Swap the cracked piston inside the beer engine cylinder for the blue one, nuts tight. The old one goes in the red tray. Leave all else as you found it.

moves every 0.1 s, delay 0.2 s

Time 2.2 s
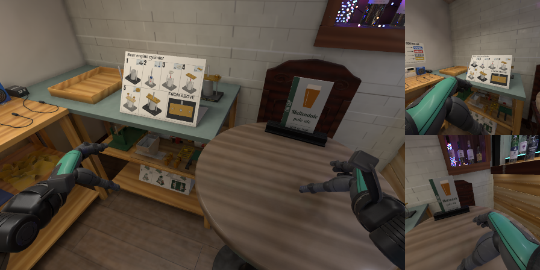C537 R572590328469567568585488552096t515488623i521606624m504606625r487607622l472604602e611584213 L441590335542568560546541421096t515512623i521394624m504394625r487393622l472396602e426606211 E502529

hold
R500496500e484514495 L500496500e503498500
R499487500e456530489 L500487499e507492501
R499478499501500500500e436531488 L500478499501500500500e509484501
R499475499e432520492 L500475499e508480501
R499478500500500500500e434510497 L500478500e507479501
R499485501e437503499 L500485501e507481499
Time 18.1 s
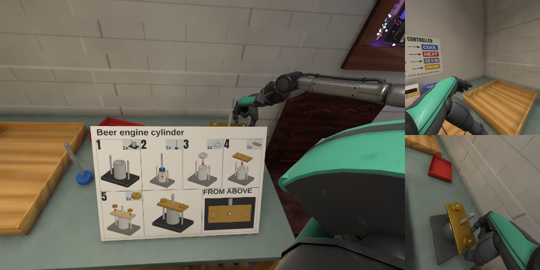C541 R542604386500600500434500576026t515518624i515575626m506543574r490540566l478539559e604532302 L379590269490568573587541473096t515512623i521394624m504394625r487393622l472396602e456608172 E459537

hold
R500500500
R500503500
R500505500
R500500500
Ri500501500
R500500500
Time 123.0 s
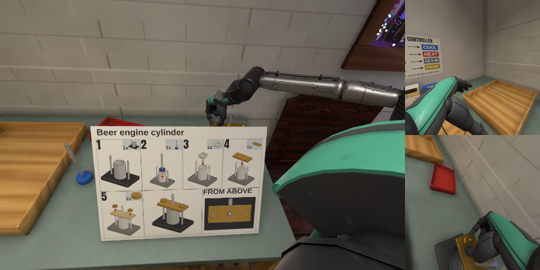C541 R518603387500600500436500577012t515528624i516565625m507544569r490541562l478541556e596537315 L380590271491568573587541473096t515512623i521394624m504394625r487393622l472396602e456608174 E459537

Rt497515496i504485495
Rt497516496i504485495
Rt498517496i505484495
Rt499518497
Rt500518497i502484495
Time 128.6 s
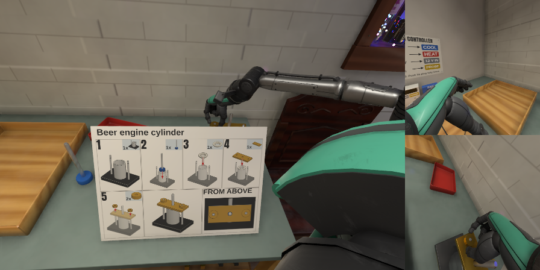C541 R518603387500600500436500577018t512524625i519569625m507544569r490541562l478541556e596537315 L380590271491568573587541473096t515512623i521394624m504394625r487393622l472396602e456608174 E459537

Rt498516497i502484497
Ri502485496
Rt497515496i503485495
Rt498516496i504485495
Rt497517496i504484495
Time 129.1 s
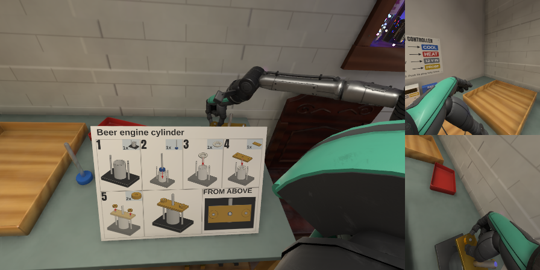C541 R518603387500600500436500577011t514528625i516564626m507544569r490541562l478541556e596537315 L380590271491568573587541473096t515512623i521394624m504394625r487393622l472396602e456608174 E459537

Rt498518496i504484495
Rt499519496i503483495
Rt500519497i501483495
Rt502519497i498484495
Rt496503500i502499500
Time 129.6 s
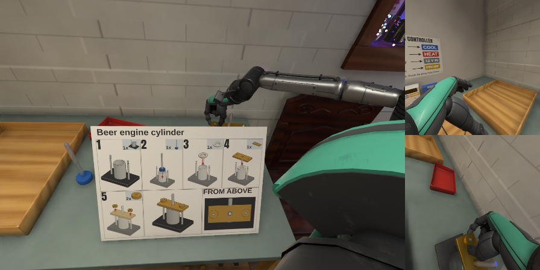C541 R518601391500600500436500577007t505530624i526561625m507544569r490541562l478541556e596535318 L380588276491568573587541473096t515512623i521394624m504394625r487393622l472396602e456606178 E459537

Rt496500500i504502500
Rt496498500i505503500
Rt499497500i501504500
Rt506493500i494507500
Rt513492500i487508500
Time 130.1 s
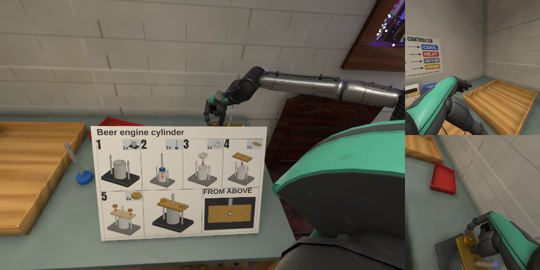C541 R518601391500600500436500577006t498531624i532561625m507544569r490541562l478541556e596535318 L380588276491568573587541473096t515512623i521394624m504394625r487393622l472396602e456606178 E459537

Rt515493500i485506500
Rt511499499i490500499
Rt506508498i496491498
Rt503516497i501484497
Rt502517497i502484497
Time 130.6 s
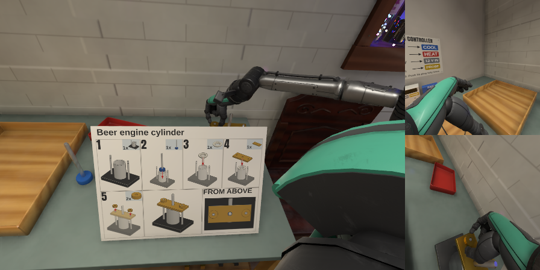C541 R518603387500600500436500577018t513524625i516569625m507544569r490541562l478541556e596537315 L380590271491568573587541473096t515512623i521394624m504394625r487393622l472396602e456608174 E459537

Rt498515496i502484496
Rt498516496i503484495
Rt497516496i504484495
Rt497517496
Rt497518496i503483495
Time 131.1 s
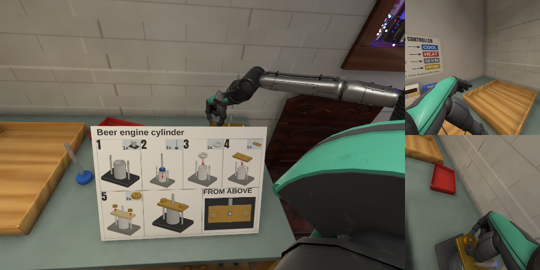C541 R518601391500600500436500577012t514528624i516565625m507544569r490541562l478541556e596535318 L380588276491568573587541473096t515512623i521394624m504394625r487393622l472396602e456606178 E459537

Rt498519496i502483495
Rt500519497i502483495
Rt502519497i501483495
hold
Rt497501500i504500500
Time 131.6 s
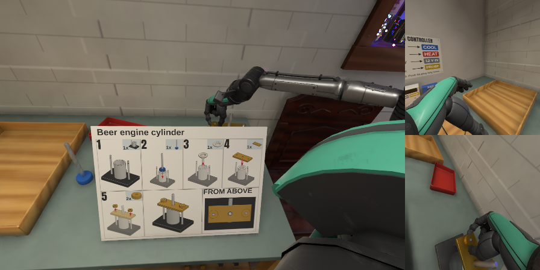C541 R518601391500600500436500577007t504531624i524561625m507544569r490541562l478541556e596535318 L380588276491568573587541473096t515512623i521394624m504394625r487393622l472396602e456606178 E459537

Rt495497500i504503500
Rt497496500i502505500
Rt503493500i497507500
Rt511492500i490508500
Rt516492500i486507500
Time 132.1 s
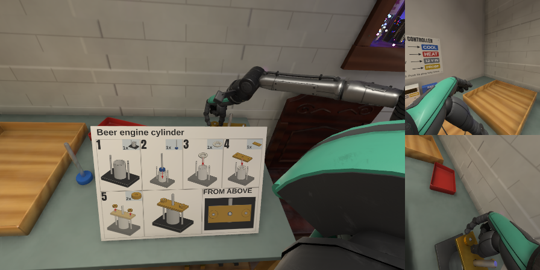C541 R518603387500600500436500577007t498531624i531562625m507544569r490541562l478541556e596537315 L380590271491568573587541473096t515512623i521394624m504394625r487393622l472396602e456608174 E459537

Rt513496500i488502500
Rt507504499i493495499
Rt503513498i498487498
Rt502517497i501483497
Rt498515497i502485496
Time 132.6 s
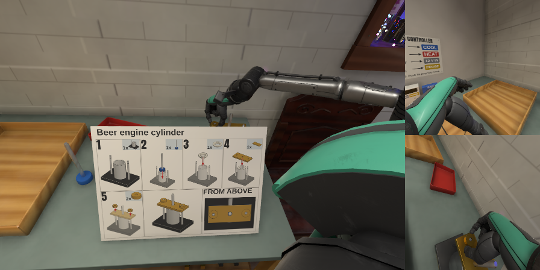C541 R518603387500600500436500577014t515526624i516566625m507544569r490541562l478541556e596537315 L380590271491568573587541473096t515512623i521394624m504394625r487393622l472396602e456608174 E459537

Ri503485496
Rt497515496i504485495
Rt498516496i505485495
Rt498517496i505484495
Rt499518497
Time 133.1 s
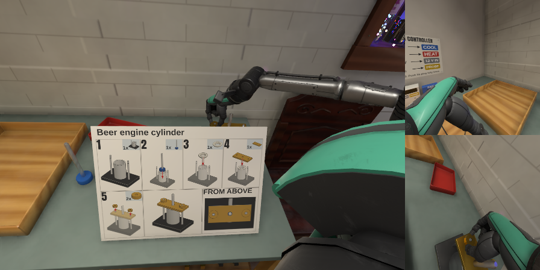C541 R518603387500600500436500577011t512528624i516564626m507544569r490541562l478541556e596537315 L380590271491568573587541473096t515512623i521394624m504394625r487393622l472396602e456608174 E459537

Rt500518497i502484495
Rt502518497i500484495
Ri499484495
Rt497501500i503499500
Rt495498500i504502500
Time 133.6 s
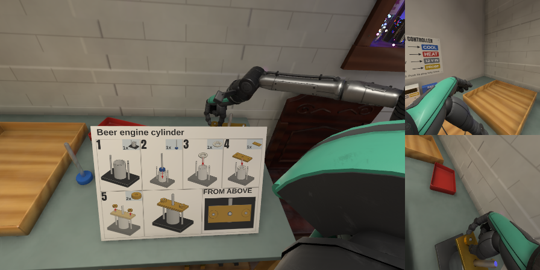C541 R518601391500600500436500577004t503533624i527559625m507544569r490541562l478541556e596535318 L380588276491568573587541473096t515512623i521394624m504394625r487393622l472396602e456606178 E459537

Rt496497500i504504500
Rt500495500i499506500
Rt508492500i493508500
Rt514492500i486507500
Rt515494500i486505500
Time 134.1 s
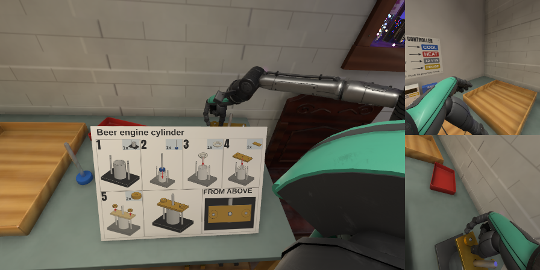C541 R517603386500600500436500576009t499530624i531563625m507544569r490541562l478541556e595537314 L379590269490568573587541473096t515512623i521394624m504394625r487393622l472396602e456608172 E459537

Rt510501500i491498500
Rt505510498i497490498
Rt502516497i501484497
Rt498516496i502484496
hold
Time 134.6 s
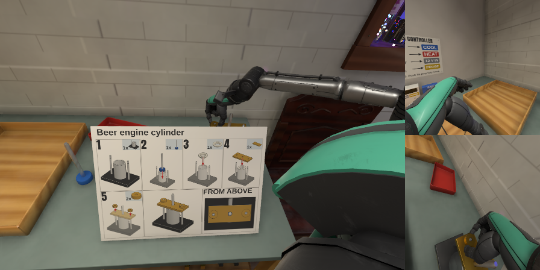C541 R518603387500600500436500577014t515527624i516566625m507544569r490541562l478541556e596537315 L380590271491568573587541473096t515512623i521394624m504394625r487393622l472396602e456608174 E459537

Rt497515497i503485496
Ri504485495
Rt497516496i504485495
Rt498518496i504484495
Ri503484495
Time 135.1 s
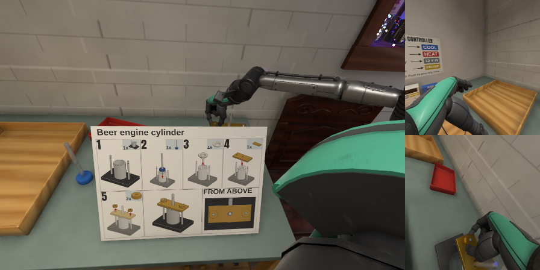C541 R518603387500600500436500577011t511529624i519563625m507544569r490541562l478541556e596537315 L380590271491568573587541473096t515512623i521394624m504394625r487393622l472396602e456608174 E459537

Rt500519497i502483495
hold
Rt505514499i498487497
Rt503508500i499493498
Rt497501500i502500500
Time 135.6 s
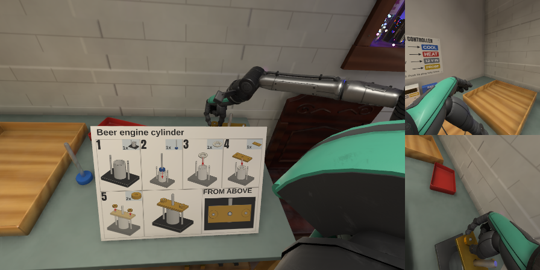C541 R518601391500600500436500577003t502533624i528559625m507544569r490541562l478541556e596535318 L380588276491568573587541473096t515512623i521394624m504394625r487393622l472396602e456606178 E459537

Rt495498500i504503500
Rt498496499i501505500
Rt506493500i495508500
Rt513492500i488508500
Rt515493500i485506500
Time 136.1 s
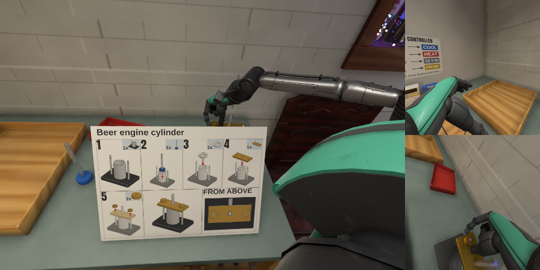C541 R517603386500600500436500576007t499531625i531562625m507544569r490541562l478541556e595537314 L379590269490568573587541473096t515512623i521394624m504394625r487393622l472396602e456608172 E459537

Rt499501500i501499500
Rt503500500i498501500m499499504r500500502l500500501
Rt503499500i496502500m499499505l500500502
Ri494503500
Rt504504500i496501500r500499502l501499503
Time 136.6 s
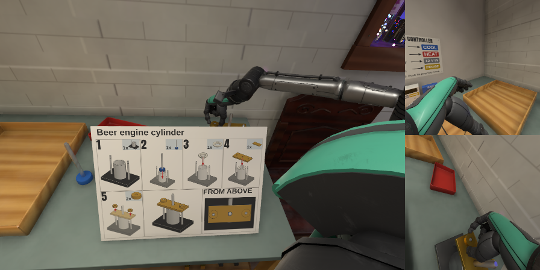C541 R518603387500600500436500577015t509526625i522568626m507544571r490541563l478541556e596537315 L380590271491568573587541473096t515512623i521394624m504394625r487393622l472396602e456608174 E459537

Rt501507500i498495500r500499502
hold
Rt500502499i499494499
Rt500503499i500498499
Rt501508498i501494498m500500499r500500499l500500499
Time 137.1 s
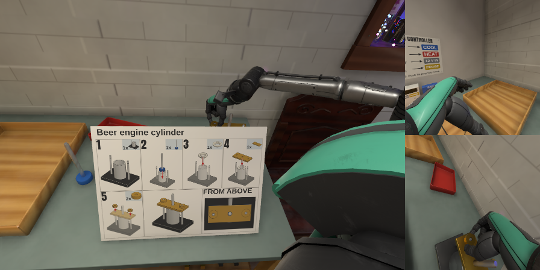C541 R518603387500600500436500577013t515527625i515566625m506543574r490540566l479539560e596537315 L380590271491568573587541473096t515512623i521394624m504394625r487393622l472396602e456608174 E459537

Rt501513497i501490498m500500497r500500497l500500497
hold
Ri501491498m500500497r500500497
Rm500500497r500500497l501500498
Rt501509498i501493498m500500497l501501498
Rt501507499i501496499m500500497r500500497l500500498
Rm500500497r500501498l500501498
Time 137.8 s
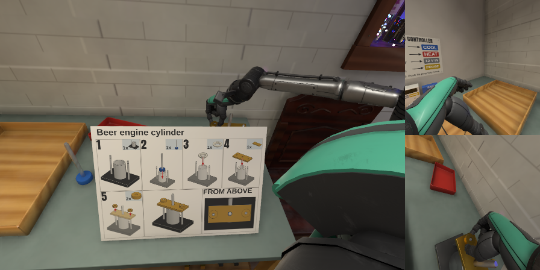C541 R518603387500600500436500577011t514528625i515565625m506543570r490540562l479540556e596537315 L380590271491568573587541473096t515512623i521394624m504394625r487393622l472396602e456608174 E459537

Rm500501499
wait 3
Rm500500501r499500501l500499501
hold
hold
Ri501493498r500500501
Rt500498500i500503500m500500502l500500501
Rt500495500i500505500m500500503r500500502l500500502
Rm500500503r500500503
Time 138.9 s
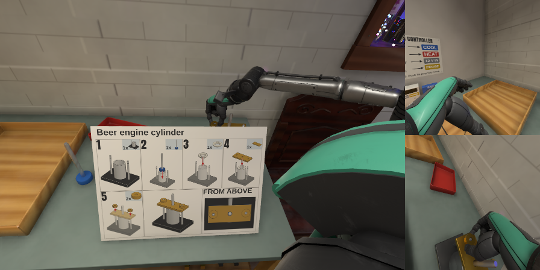C541 R518603387500600500436500577013t515528625i516566625m506544568r490541561l478540555e596537315 L380590271491568573587541473096t515512623i521394624m504394625r487393622l472396602e456608174 E459537

Rt501497500i499503500m500500503l501500502
Rt502499500r500500502l501500502
Rr500500502
Rt501504500i500496500m500501501
Rt501509499i501491499m500501502l500500501
Rt500513498i501487498r500500501
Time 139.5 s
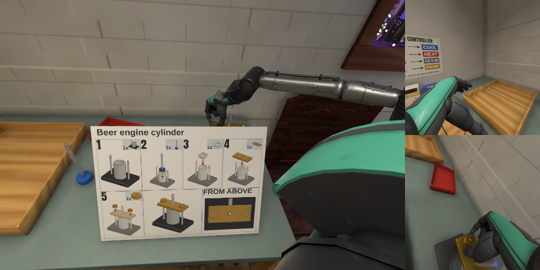C541 R518603387500600500436500577019t516524625i515570625m506544572r490541565l479540558e596537315 L380590271491568573587541473096t515512623i521394624m504394625r487393622l472396602e456608174 E459537

Rt498512498i502488498
Rt497511498
Rt497511498i503490498r500500501
Rt496512497i504490497
Rt495513498i505489497l501500501
Rt494514498i505488497
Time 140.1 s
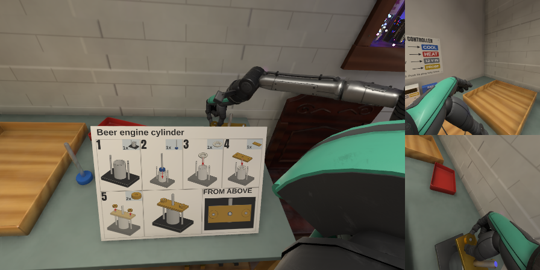C541 R518601391500600500436500577012t515528625i516565626m506545574r490540566l479540559e596535318 L380588276491568573587541473096t515512623i521394624m504394625r487393622l472396602e456606178 E459537

Rt495515498i504488497m500500501
Rt497516498i503487497
Rt499516498
Rt495505499i503498500
Rt495501499i504501500
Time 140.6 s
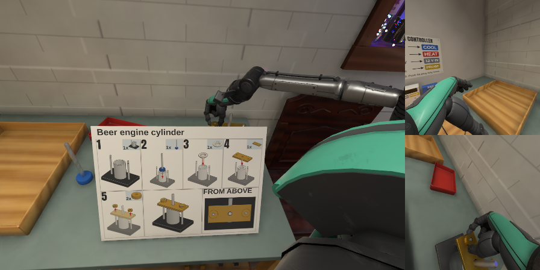C541 R518601391500600500436500577007t504531626i526561625m506545575r490541567l479540560e596535318 L380588276491568573587541473096t515512623i521394624m504394625r487393622l472396602e456606178 E459537

Rt495499499i505503500
Rt499497500i502505500
Rt506493500i494508500
Rt514491500i487509500
Rt517493500i484506500
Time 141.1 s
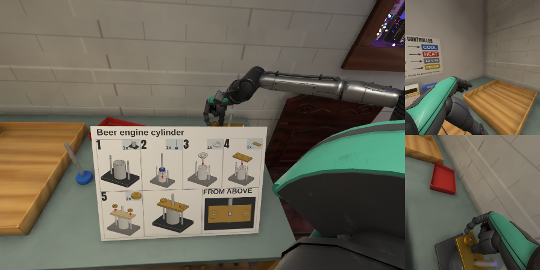C541 R517603386500600500436500576006t497532625i532562625m506545575r490541567l479540560e595537314 L379590269490568573587541473096t515512623i521394624m504394625r487393622l472396602e456608172 E459537

Rt513498500i489501500
Rt507505499i495494499
Rt502511498i500489498
Rt500513498i501487498
Rt497511498
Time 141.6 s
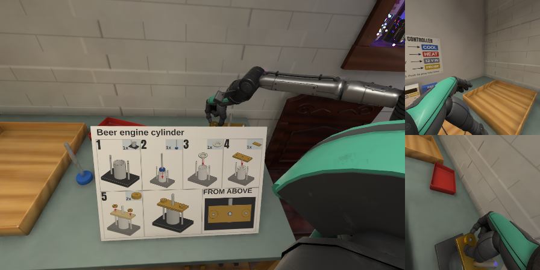C541 R518603387500600500436500577015t516526625i515567625m506545575r490541567l479540560e596537315 L380590271491568573587541473096t515512623i521394624m504394625r487393622l472396602e456608174 E459537

Ri502490498
Rt496511498i504489497
Rt495512498i505489497
Rt495514498i506488497
Rt496515498i505488497
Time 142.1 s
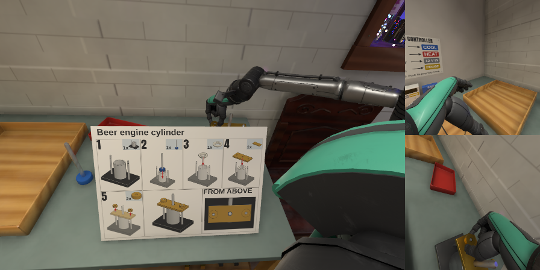C541 R518601391500600500436500577012t514528625i516565626m506545575r490541567l479540560e596535318 L380588276491568573587541473096t515512623i521394624m504394625r487393622l472396602e456606178 E459537

Rt497515498i504487497
Rt499515498
Ri500488497
Rt495502499i503500500
Rt495499499i505503500
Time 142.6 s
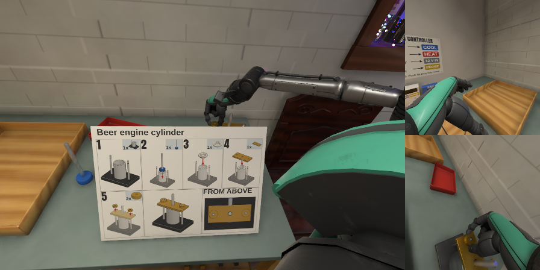C541 R518601391500600500436500577004t502533625i528559625m506545575r490541567l479540560e596535318 L380588276491568573587541473096t515512623i521394624m504394625r487393622l472396602e456606178 E459537

Rt496497500i503505500
Rt502493500i497507500
Rt511491501i490509501
Rt517492500i484508500
Rt515496500i486503500
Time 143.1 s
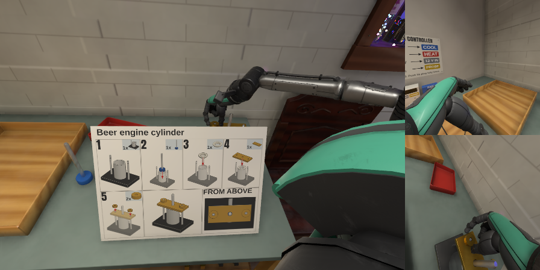C541 R517603386500600500436500576008t498531625i531563625m506545575r490541567l479540560e595537314 L379590269490568573587541473096t515512623i521394624m504394625r487393622l472396602e456608172 E459537

Rt509502499i492497499
Rt503509499i498490499
Rt501513498i501487498
Rt498511498i502489498
hold
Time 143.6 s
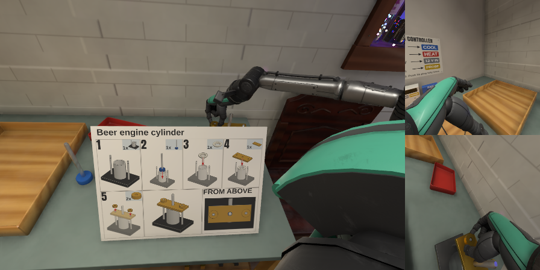C541 R518603387500600500436500577014t516527625i515567625m507545575r490541567l479540560e596537315 L380590271491568573587541473096t515512623i521394624m504394625r487393622l472396602e456608174 E459537

Rt496510498i503490498
Rt495511498i504490497
Rt495512498i506489497
Rt495514498i505489497
Rt496515498i504488497
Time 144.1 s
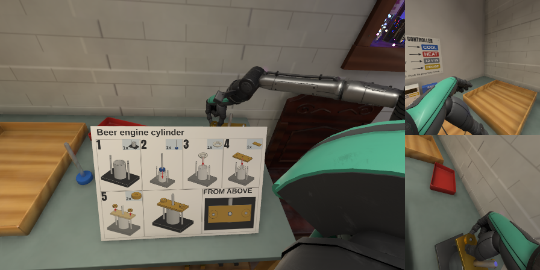C541 R518603387500600500436500577011t512528625i517564626m506545575r490541567l479540560e596537315 L380590271491568573587541473096t515512623i521394624m504394625r487393622l472396602e456608174 E459537

Rt498515498i503488497
Rt500515498i501488497
Rt496503499i504498500
Rt495500499i504502500
Rt495498499i504503500
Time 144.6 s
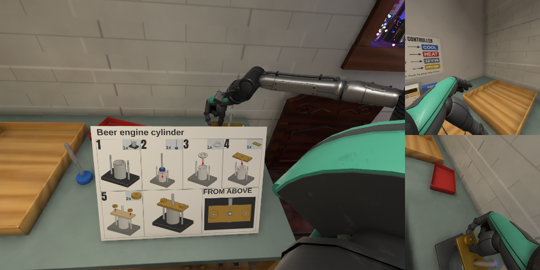C541 R518601391500600500436500577004t502533625i528559625m506545575r490541567l479540560e596535318 L380588276491568573587541473096t515512623i521394624m504394625r487393622l472396602e456606178 E459537

Rt500495500i500506500
Rt508492501i493508500
Rt515491501i486508500
Rt517493500i485506500
Rt511499500i490500500
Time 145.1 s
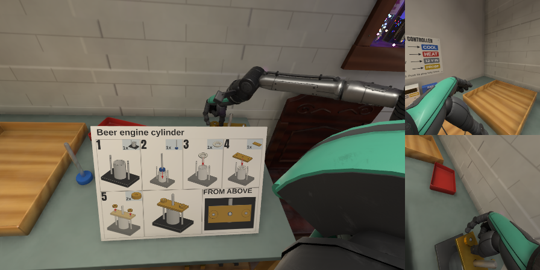C541 R517603386500600500436500576010t500530625i529565625m506545575r490541567l479540560e595537314 L379590269490568573587541473096t515512623i521394624m504394625r487393622l472396602e456608172 E459537

Rt505507499i496493499
Rt501512498i500488498
Rt498512498i501488498
Ri502490498
Rt498511498i503490498
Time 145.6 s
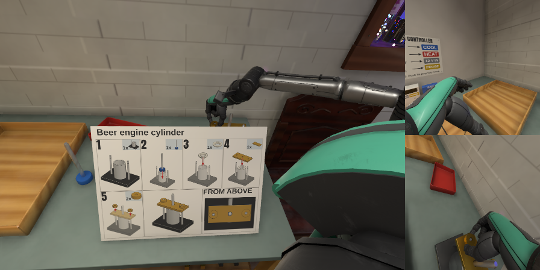C541 R518603387500600500436500577013t516528625i515565625m507545575r490541567l479540560e596537315 L380590271491568573587541473096t515512623i521394624m504394625r487393622l472396602e456608174 E459537

Rt497511498i504490498
Rt495512498i505490498
Rt494513498i505489497
Rt495515498i505488497
Rt497515498i504487497
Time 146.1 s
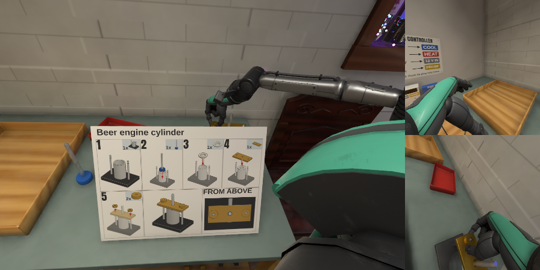C541 R518603387500600500436500577011t509529625i521564626m506545575r490541567l479540560e596537315 L380590271491568573587541473096t515512623i521394624m504394625r487393622l472396602e456608174 E459537

Rt499515498
Rt496504499i504497500
Rt496501499i504500500
Rt495499499i505502500
Rt498497500i502504500
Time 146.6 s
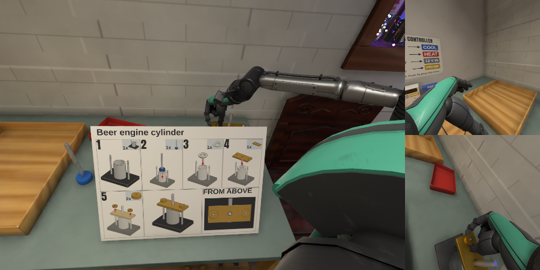C541 R518601391500600500436500577004t500533625i530559626m506545575r490541567l479540560e596535318 L380588276491568573587541473096t515512623i521394624m504394625r487393622l472396602e455606178 E459537

Rt504493501i495508500
Rt512491501i487509500
Rt517493500i484507500
Rt514497500i488502500
Rt508504499i494496499
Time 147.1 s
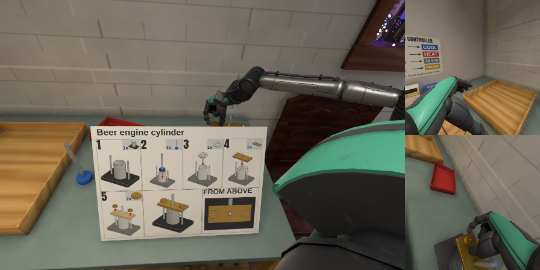C541 R518603387500600500436500577017t508525625i521569626m506545575r490541567l479540560e596537315 L380590271491568573587541473096t515512623i521394624m504394625r487393622l472396602e456608174 E459537

Rt503510498i499490498
Rt501513498i501487498
Rt498511498
Ri502490498
Rt497511498i504490498
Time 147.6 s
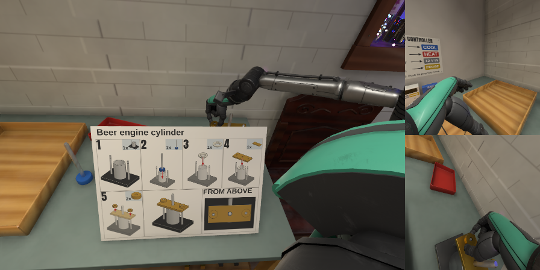C541 R518603387500600500436500577012t515528625i515565626m506545575r490541567l479540560e596537315 L380590271491568573587541473096t515512623i521394624m504394625r487393622l472396602e456608174 E459537

Rt496512498i505490497
Rt495513498i506489497
Rt495514498i505488497
Rt496515498i504488497
Rt498516498i502487497
